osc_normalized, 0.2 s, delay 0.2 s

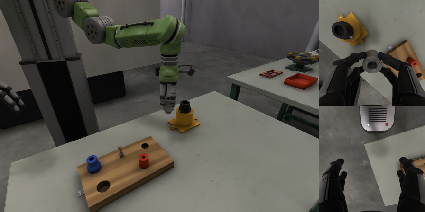R 381 -79 239, 0 0 -100, 0 100 0, 126, tips 18 -74 147, 18 74 147, -18 74 147, -18 -74 147. L 387 476 173, 0 -1 -100, 91 -42 0, 24, tips 19 20 146, 18 -20 146, -18 -18 146, -18 20 146. Base. Camera 932 268 497, -82 26 -51, 30 95 -1

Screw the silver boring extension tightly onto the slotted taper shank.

[0.000, 0.000, 0.000, 0.000, 0.000, 0.000, -1.00, 0.000, 0.000, 0.000, 0.000, 0.000, 0.000, 0.000, 0.000, 0.000, 0.000, 0.000, 0.000, -0.092, 0.167, 0.039, -0.009, -0.005, 0.203, 0.86, 0.000, 0.000, 0.000, 0.000, 0.000, 0.000, 0.000, 0.000, 0.000, 0.000, 0.000, 0.000, 0.000, 0.000, 0.000]
